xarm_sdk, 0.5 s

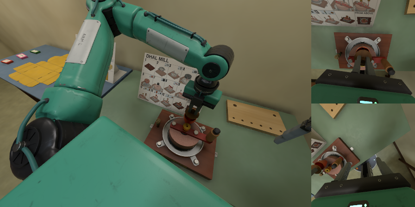R 368 -212 282, 0 0 -100, -34 -94 0, 80. L 416 55 201, 1 0 -100, -1 -100 0, 14. Base. Camera 119 42 548, 54 36 -76, 56 -83 0
right.set_servo_cartesian([367.7, -211.9, 281.8, -179.8, 0.1, -19.8])
right.set_gripper_position(620)
left.set_servo_cartesian([416.2, 54.9, 201.3, -180.0, -0.5, -0.6])
left.set_gripper_position(112)
base.move(0.0, 0.0, 0.0)

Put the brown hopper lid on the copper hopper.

right.set_servo_cartesian([368.9, -210.7, 281.5, -179.9, 0.1, -19.9])
left.set_servo_cartesian([417.6, 55.3, 200.5, -179.9, -0.5, -0.6])
left.set_gripper_position(0)
base.move(0.0, 0.1, 0.0)
